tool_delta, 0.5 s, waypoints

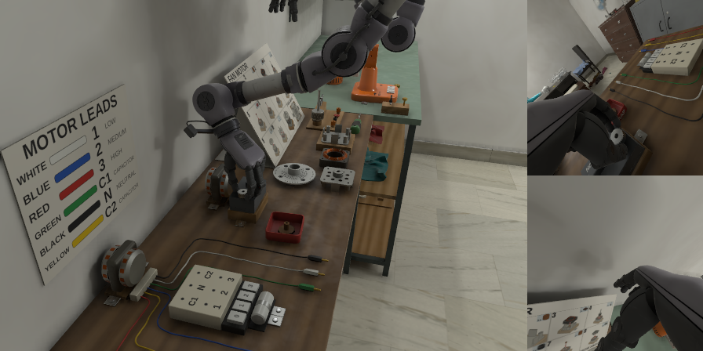R 63 229 1421, -13 99 3, -52 -9 85, 96, tips 15 -12 123, 26 105 124, 5 106 125, -16 106 122, -40 102 103. L -47 540 880, 0 100 0, -76 0 65, 29, tips 15 -25 124, 22 -69 125, 5 -69 125, -11 -40 66, -27 -38 59. Base. Camera 619, 0 49 87, 100 0 0

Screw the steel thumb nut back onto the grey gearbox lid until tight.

R500500500 L500500500500500500490t500495500i499506501m500507500r500500500l500500500
